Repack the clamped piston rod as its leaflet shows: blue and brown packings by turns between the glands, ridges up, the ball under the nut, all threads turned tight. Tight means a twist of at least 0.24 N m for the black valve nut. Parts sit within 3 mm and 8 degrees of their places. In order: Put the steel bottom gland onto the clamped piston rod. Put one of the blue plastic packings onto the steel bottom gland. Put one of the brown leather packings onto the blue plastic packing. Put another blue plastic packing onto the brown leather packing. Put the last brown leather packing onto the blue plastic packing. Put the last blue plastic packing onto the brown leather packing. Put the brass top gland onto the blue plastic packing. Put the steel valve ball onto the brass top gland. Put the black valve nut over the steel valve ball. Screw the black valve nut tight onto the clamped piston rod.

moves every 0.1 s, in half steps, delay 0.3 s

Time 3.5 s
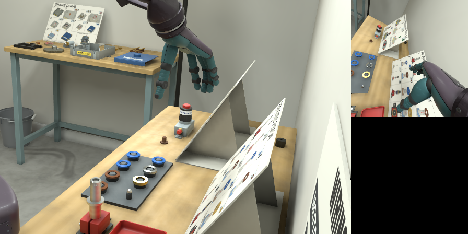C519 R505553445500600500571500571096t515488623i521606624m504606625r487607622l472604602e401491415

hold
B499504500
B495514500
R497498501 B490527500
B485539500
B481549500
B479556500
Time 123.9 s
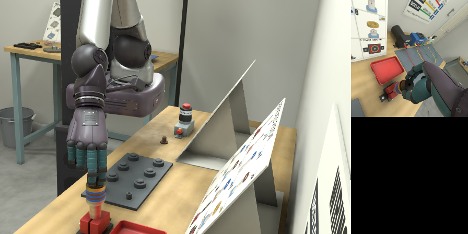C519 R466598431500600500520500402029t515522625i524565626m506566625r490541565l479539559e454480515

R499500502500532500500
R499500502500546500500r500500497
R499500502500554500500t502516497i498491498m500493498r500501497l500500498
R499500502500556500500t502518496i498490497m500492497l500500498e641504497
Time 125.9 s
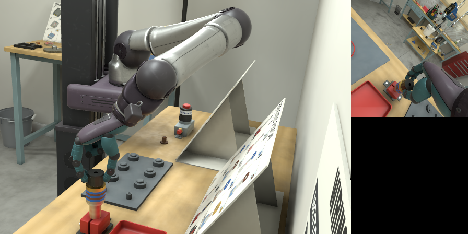C519 R465598431501600499401501514027t514523624i524565626m505566625r490542556l478541551e536528508

R499500506503626499500e398498415
R499498506503590497500
R500498504503552497500
hold
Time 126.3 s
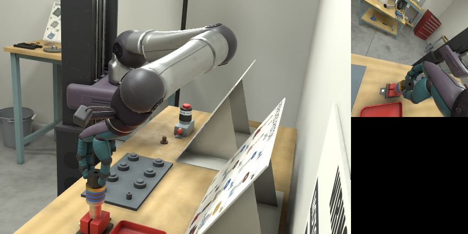C519 R465599431499600499437501577027t514523624i524565626m505566625r490542556l478541551e526537493

Rt503513497i499491497m501495498r500501499l500501499
hold
Rt502515497l500501500
Rt500507499i499496499m500497499
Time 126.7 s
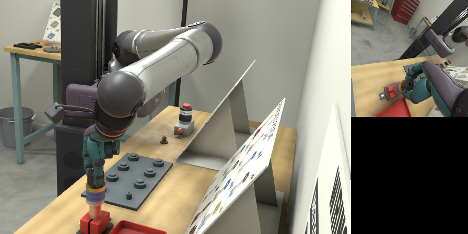C519 R465598432500600500463500593027t515523624i524565626m505565625r490542556l478541551e516536486

Rt499500500i499500500m499500500r500499501l500499501e496490500
R497496501498472499500t499498500i499503500m499502500e511472516
R497498501498426499500t500496500i500504500m499504500
R497498501498386499500t500491500i500513500m500511500r500499502l501499502
R499498502499362502500t500494500i500511500m500512500r500499504l501499504
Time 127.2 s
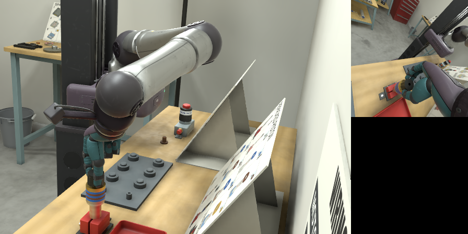C519 R465598432500600501463500593029t516522625i524566626m506566625r490543556l478542551e516535486

R500498500499352502500t500498500i500507500m501508500l501499503
R498498499501348503500m501502500r500499506l501499505
R498498499500348504500
R500498500498348504500m500499500r500500504l500500504
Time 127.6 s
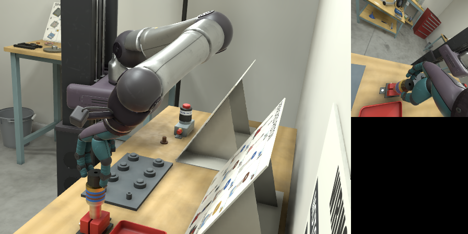C519 R465599431501600499424502565046t515515625i524576626m506576625r490541558l478540553e524529494

R501498503498350504500r500500502l500500502
R501500503499350502500r500500502
R501500503497364501500
R501498503497388501500
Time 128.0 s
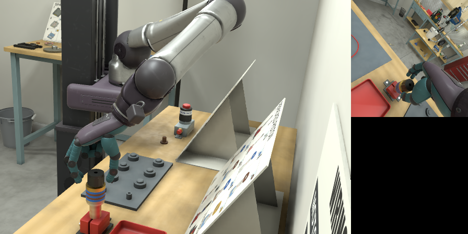C519 R465599431502600501401502488047t515516625i524578626m506578625r490540564l479539558e531516510

R504494502495410502500
R504494502496422500500
R502494501496428500500
R500494500496434498500
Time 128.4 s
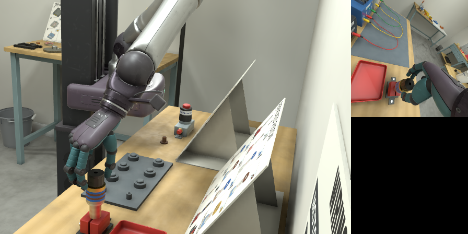C519 R465599431501600502436502423047t515516625i524578626m506578625r490540566l479539559e511492514

R501492498496438498500
R500492500498442499500e346484506
R500492500498444499500e354496508
R500492500498446499500e365504508
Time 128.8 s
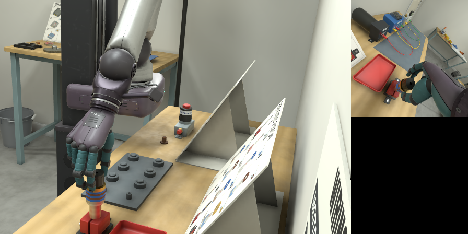C519 R465600431500600501472501404047t515516625i524578626m506578625r490540566l479539559e485481514

R500494500498460499500
hold
hold
hold
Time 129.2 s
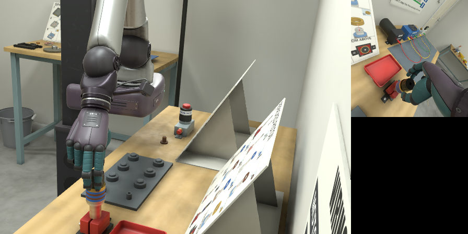C519 R466599431499600501503501400047t515516625i524578626m506578625r490540566l479539559e462479515

hold
hold
Rt500505500i500494500m500495500
hold
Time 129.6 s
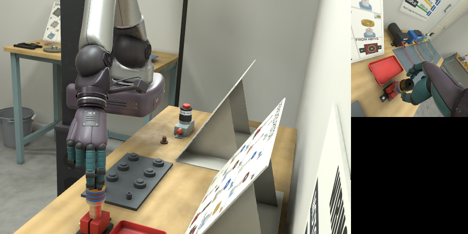C519 R466599431499600500513500401047t515516625i524578626m506578625r490540566l479539559e455480515

Rt499505500i500494500m500495500
Rt499505500i500494500m500495500
Rt500504500i500494500m500495500
Rt500500499i500494500m500495500
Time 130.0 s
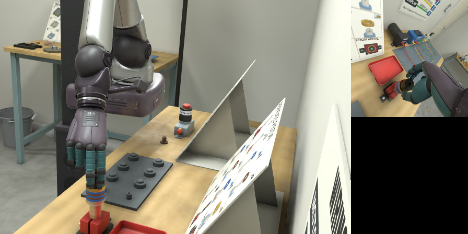C519 R466599431500600500513500401038t516520625i524573626m506573625r490540566l479539559e455480515

Rt500499500i500494500m500495500
Ri500498500m500495500
Rt500506499i499497499m500499499
Rt501515497i499494498m500497498r500501498l500500498
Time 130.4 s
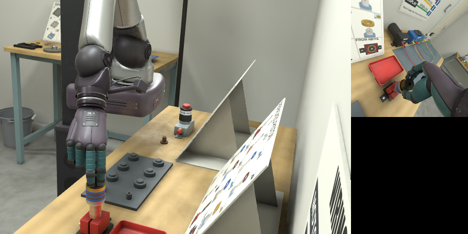C519 R466599431500600500513500401031t515521624i524567626m506568625r490540566l479539559e455480515

Rt502522495i499491497m500493497r500500497l501500497
Rt502521495i499490497m500491497
R499498502500510500500t502521495i498488497m499490497r500500497l501501497
R499500502500526500500r500500497
R499500502500542500500l500500498
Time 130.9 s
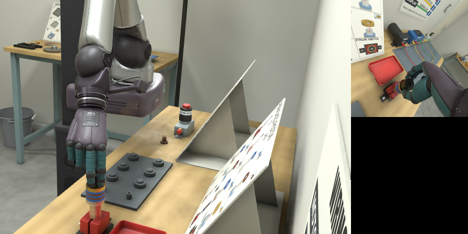C519 R466599431500600500513500401028t515523624i524565626m506567625r490540564l479539558e455480515

R499500502500552500500r500500497l500500498
R499500502500554500500e645506499
R499500502500558500500r500501497l500501498
R497500501499560502500e663530502
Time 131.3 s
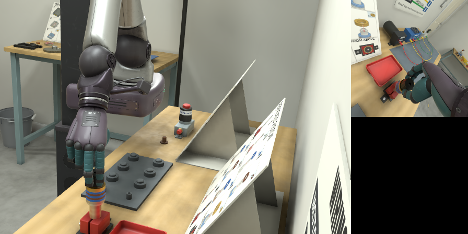C519 R466599431500600501502501400027t515524624i524565626m506566625r490540561l479540555e462479515

R497498501499564502500
R497498501499566502500r500501498l500501499e655554505
R497500503501578503500
R495500502501598503500
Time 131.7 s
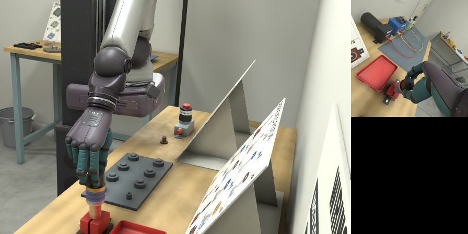C519 R465599431501600501472501404027t515524624i524565626m506566625r490541558l479541552e485481514

R497498503501618503500r499501499e682642495
R497498503498630504500
R498498504498636504500
R498498504499636502500
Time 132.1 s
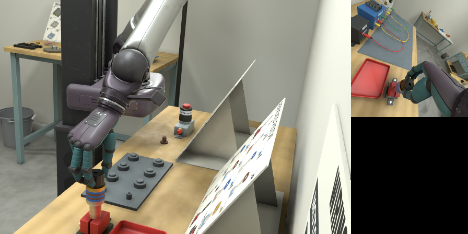C519 R465599431501600501436502423027t515523624i524565626m506566625r490542556l478541551e511492515

R498498505501638503500
R498498505502638501500
R498500505502638501500
R499500506503638499500
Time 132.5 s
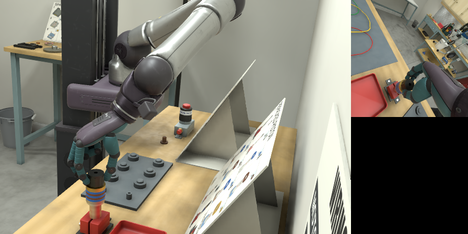C519 R465599431501600500401501484027t514523624i524564626m505566625r490542556l478542551e531515511

R499500506503636499500
R499498506503636499500
R499498506503614499500
R500498504503576499500
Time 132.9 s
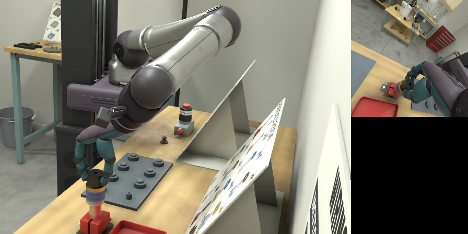C519 R465599431500600499417501556027t514524624i524565626m505566625r490542556l478542551e526528497

hold
hold
hold
hold
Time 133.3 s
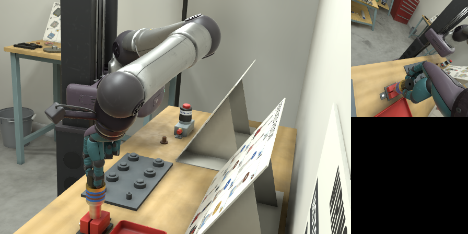C519 R465599432499600500467500594027t514524624i524565626m505566625r490542556l478542551e514532485

R498498504499500497500t501516496i499491497m500493497r500501500
R498496504499492497500t500505499i500497499m500498499r500501500
R498496504499458497500t500499500i500501500m500501500r500499500e530498520
R499496502500418500500t500497500i500504500m500503500r500499500
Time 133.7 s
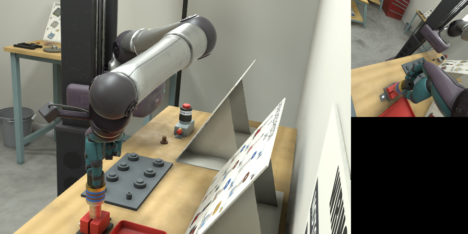C519 R465599432499600500473499596027t515524624i524565626m505566625r490542556l478542551e512532484

R497496501500388500500t500495500i499505500m500505500
R498498499499372502500t499491499i500514499m500511500r500500503l500499501
R498498499499366502500t500494500i499511500m501509500r500499504l501498506
R498498499501364503500t500498500i500507500r500499507
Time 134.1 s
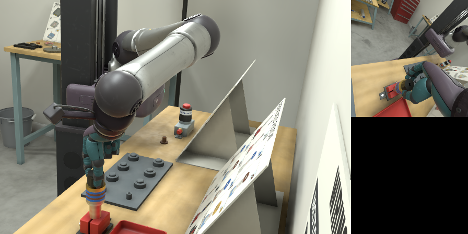C519 R465599432501600500457501590031t515521625i524566626m505567625r490542556l478542551e516532487

R498498499501364503500m501501500l500499503
R497498501499364502500t500502500i500499500r500500504l500500502e526420588
R499498502499364502500r500500502l500500502
R499498502499364502500r500500502l501499502
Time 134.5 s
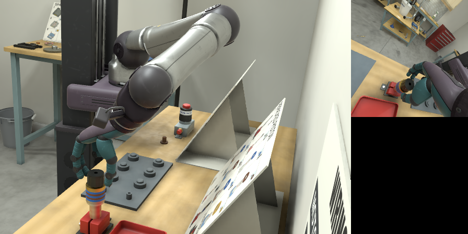C519 R465599431501600500409501541049t515514624i524579626m506578625r490541561l479540556e528525500

R501500503498364504500l501500502
R501500503497368501500r500500501
R501498503497386501500
R502494501496404500500
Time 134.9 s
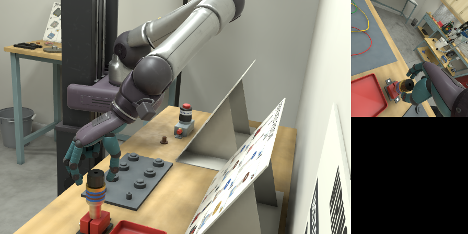C519 R465599431502600501405502468047t515516624i524578626m507577625r490541565l478539558e529510512

R504494500496418500500
R504494500496426500500
R502494501496434500500
R500492500496438498500
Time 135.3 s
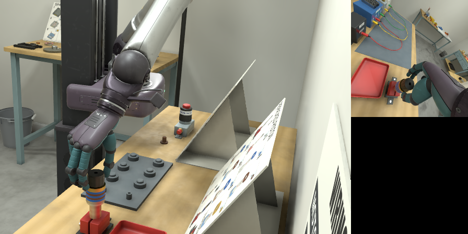C519 R465600431500600502444502417047t515516624i524578626m507577625r490541566l479539559e506489515

R500492500498440499500e341480504
R500492500498442499500e346492506
R501492498498450499500e372500507
R501492498496466498500e412504507
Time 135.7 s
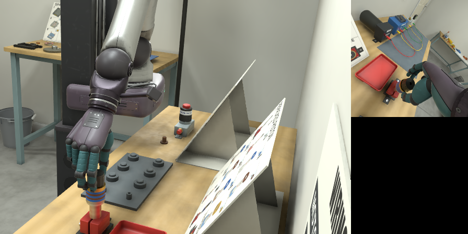C519 R465600431500600501479501402047t515516624i524578626m507577625r490541566l479539559e480480514

Re451504507
hold
hold
hold
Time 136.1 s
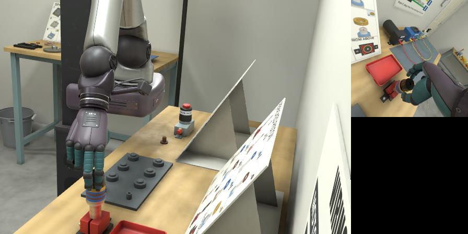C519 R465599431499600501507501400047t515516624i524578626m507577625r490541566l479539559e460480515

Rt500505500i500494500m500495500
hold
R501500503t500505500i500494500m500495500
Rt500504500i500493500m500495500
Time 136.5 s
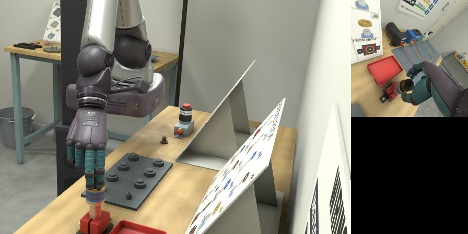C519 R466599431500600500510500401047t515516624i524578626m507577625r490541566l479539559e457480515

Rt500504500i500494500m500495500
Rt500499500i500493500m500495500
Rt500499500i500493500m500495500
Ri500498500m500495500
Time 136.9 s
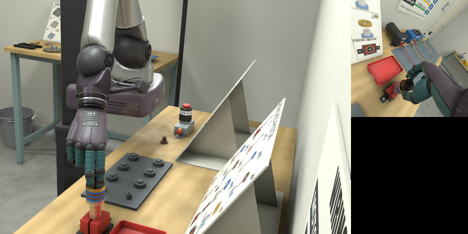C519 R466599431500600500510500401035t515521624i524571626m507571625r490541566l479539559e457480515

Rt500502500i500497499m500499500
Rt501510498i499494498m500497498r500500499l500500499
Rt502517497i499491497m499494497r500500497l500500497
Rt501515497
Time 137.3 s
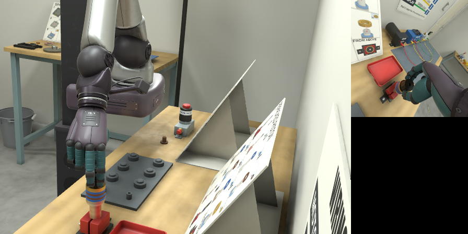C519 R466599431500600500510500400031t515520625i524565626m507566626r490541566l479539559e457480515

R499498502500502500500t501515497i499490497m500493497r500500497
R499500502500516500500r500500497l501501498
R499500502502534501500m500493498l501501498
R499500502500546500500r500500497l501501498
R499500502500554500500t502515497r500501497l500500498e640504496
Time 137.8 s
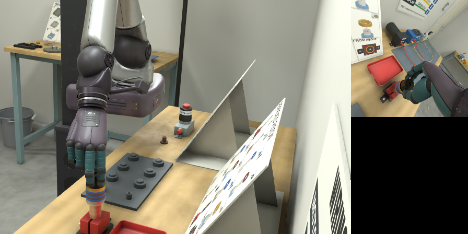C519 R466599431500600500510500400027t515523624i524564626m506566625r490540563l479539557e457480515

R498500504500558500500t503518496i497489497m499491497l500500498
R497500503500562500500t504520495i497488497m500490497r500501497l500500498
R498498504499564502500l500501498e669542503
R497498503499566502500i498487496r500501498
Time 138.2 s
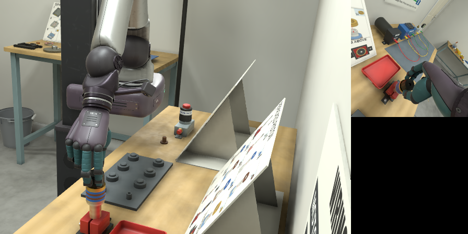C519 R466599431500600501489501401027t514523624i525564625m506566625r490541560l479540554e472479514

R497500503501576503500m499490496l500501499e669576505
R497500503501594503500
R498498504501614503500e676634497
R498498504498626504500
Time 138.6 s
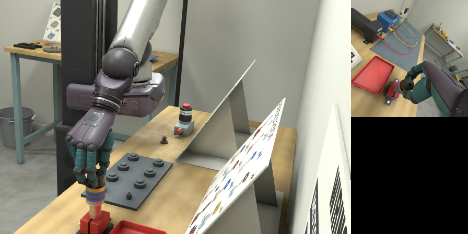C519 R465599431501600500457501410027t515523624i524564626m507566625r490542557l478541552e497484515

R498498504498632504500
R498498504498634504500
R498498504501634503500
R498498504502634501500
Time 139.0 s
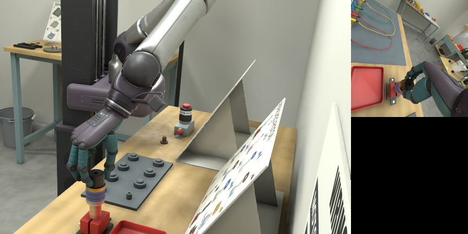C519 R465599431501600501415502447026t516523624i525564626m506565625r490542556l478542551e524502514

R500498504502634501500
R500498504503634499500
R500498504501632498500
R500498504501632498500
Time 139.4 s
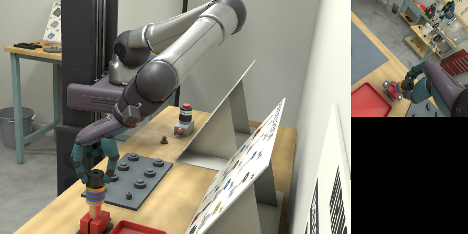C519 R465599431500600499402500518026t515523624i525564626m506565625r490542556l478542551e531522505

R500498504501618498500
R500498504503580499500
hold
R499498502501516498500t501519495i497488496m500492497r499501499
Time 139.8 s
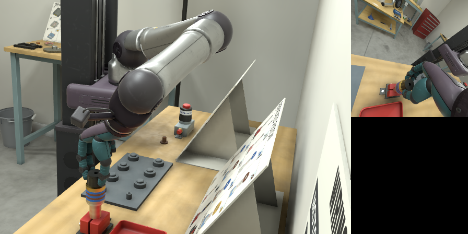C519 R465599432499600499439500579026t515523624i525564626m506565625r490542556l478542551e521530491

Rt501514497i498491497m501494498
Rt501515497i498490497
hold
Rt501512497i498492497m500495498
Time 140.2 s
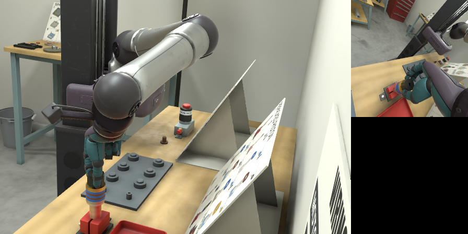C519 R465599432499600500469499595026t515523624i525564626m506565625r490542556l478542551e513532485

R499498502t500505499i499497499m500498499
R499496502500498500500t500499500i500501500m500501500
R499496502498466499500t500497500i500503500m500503500
R497496501498426499500t500495500i500504500m500504500e556490542
R497498501500392500500t500490500i500514500m500512500r500499504l501498502
R497498501500374500500t500495500i499512500l501497503
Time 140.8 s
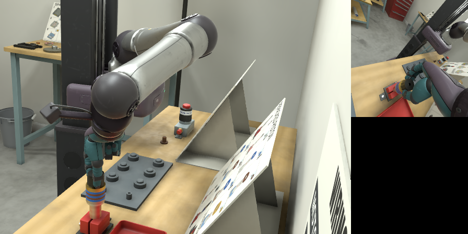C519 R465599432500600500470500595029t515522624i524565626m507566625r490543556l478542551e513532485

R498498499502368501500t500499500i499508500m499507500r500498507l500498505
R498498499501366503500m499501500l500499504
R500498500501364503500i500499500r500500504
R499498502499364502500m500499500r500500502l501500502
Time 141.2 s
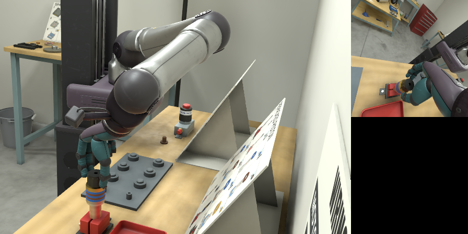C519 R465599431501600499430501571048t515514624i524577626m507577626r490542559l479540553e522529493

R499498502499364502500r500500502l501500502
R499498502499364502500
R501500503497364501500r500500502l500500502
R503502503497366501500r500499501
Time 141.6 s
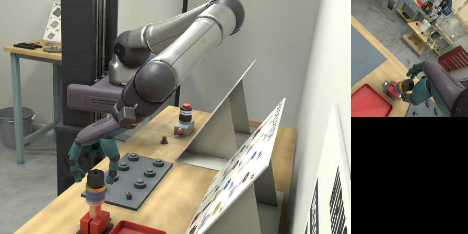C519 R465599431501600501400501505047t515516624i524578626m506578626r490541564l478539557e530519507

R503500503497382501500
R504496502496402500500
R504494500496420500500
R503492499496428500500
